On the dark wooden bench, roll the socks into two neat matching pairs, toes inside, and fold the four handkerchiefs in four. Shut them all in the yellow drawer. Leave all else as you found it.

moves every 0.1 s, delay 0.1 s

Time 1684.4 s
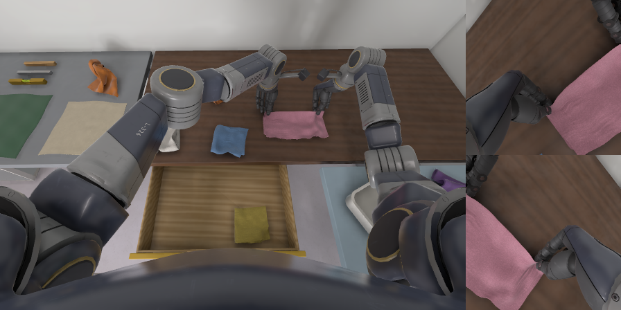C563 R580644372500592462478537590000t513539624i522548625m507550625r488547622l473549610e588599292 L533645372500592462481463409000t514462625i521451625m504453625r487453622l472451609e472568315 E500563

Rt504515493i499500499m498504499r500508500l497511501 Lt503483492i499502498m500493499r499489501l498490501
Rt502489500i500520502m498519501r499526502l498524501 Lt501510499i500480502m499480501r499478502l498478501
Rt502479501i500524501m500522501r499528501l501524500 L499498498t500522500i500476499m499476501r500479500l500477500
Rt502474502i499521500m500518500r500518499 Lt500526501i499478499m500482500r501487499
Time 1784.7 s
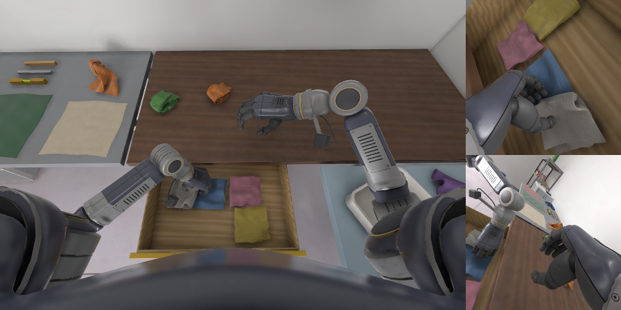C563 R517607326462592509410461522040t515519625i521574625m504574625r487575622l472577609e599610266 L468670301464593501407464501040t515481625i521426625m504425625r487425621l472423609e405612253 E500563

L500499499
L500499499500500499500
hold
hold
hold
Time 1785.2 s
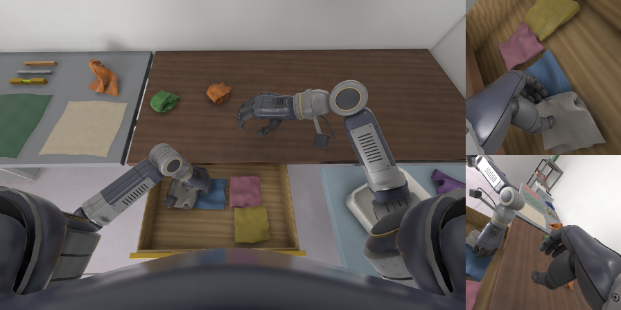C563 R517607326462592509410461522040t515519625i521574625m504574625r487575622l472577609e599610266 L468669301465594500406465501040t515481625i521426625m504425625r487425621l472423609e405612253 E500563

hold
L501499499
L502497499500500499500
L503492499500500498500
L503488499500500498500e502502498
L503487499500500497500
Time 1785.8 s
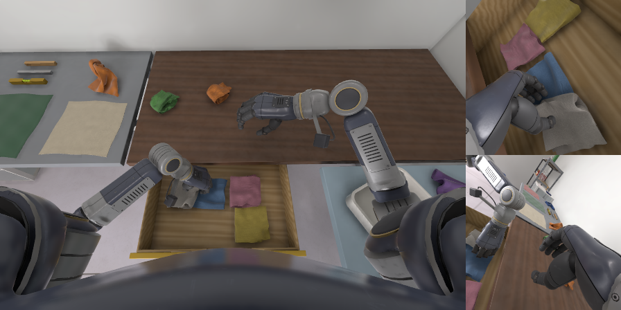C563 R517607326462592509410461522040t515519625i521574625m504574625r487575622l472577609e599610266 L469667301467594500406467501040t515481625i521426625m504425625r487425621l472423609e405612253 E500563

L503487499500500497500
L501486499500499497500
L500484499500499496500
L499482500500498496500
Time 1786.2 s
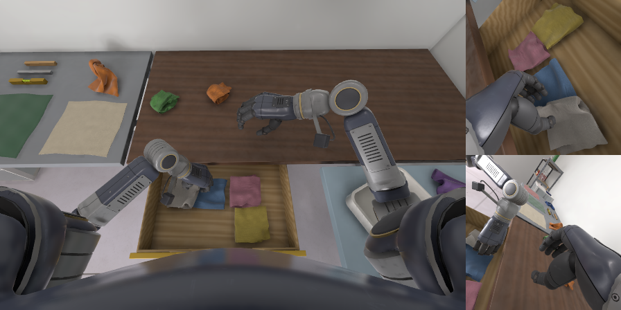C563 R517607327462592509410461522040t515519625i521574625m504574625r487575622l472577609e599610266 L470661301471596500404471500040t515481625i521426625m504425625r487425621l472423609e404612252 E500563

L498480500500497496500
L498478499500497496500
L497477500501497495500
L496475500501497495500
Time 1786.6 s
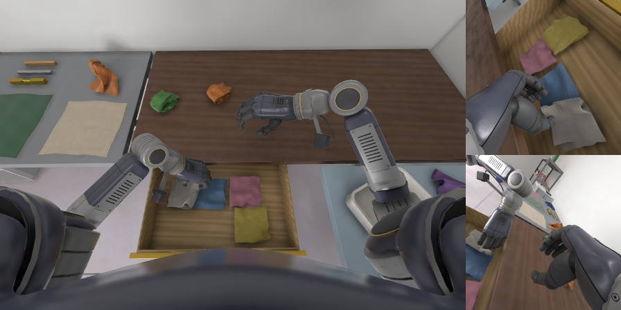C563 R517607326462592509410461522040t515519625i521574625m504574625r487575622l472577609e599610266 L469652301478597499403478496040t515481625i521426625m504425625r487425621l472423609e403611250 E500563

L495474500500497495500
L495474500500497494500
L494476501500496494500e501501493
L493478501500495495500
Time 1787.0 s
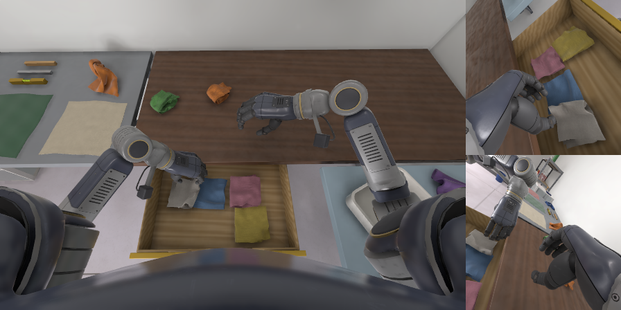C563 R517607327462592509410461522040t515519625i521574625m504574625r487575622l472577609e599610266 L468641302487599499401486492040t515481625i521426625m504425625r487425621l472423609e402610247 E500563

L492480504501494496500
L489481509501492497500
L486482516501491497500
L482483522501491497500
